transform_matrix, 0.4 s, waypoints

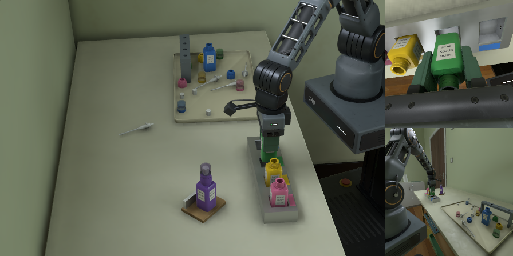R 469 225 104, 0 -1 -100, -29 -96 1, 37. Base. Camera 1086 1373 1082, -27 -76 -58, -93 36 -3
matrix: 0.956 -0.292 0.000 0.469 -0.292 -0.956 -0.008 0.225 0.002 0.008 -1.000 0.104; gripper: 0.037
base: 0.000 0.000 0.000

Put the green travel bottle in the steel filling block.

matrix: 0.959 -0.284 0.000 0.468 -0.284 -0.959 -0.009 0.225 0.002 0.008 -1.000 0.087; gripper: 0.027
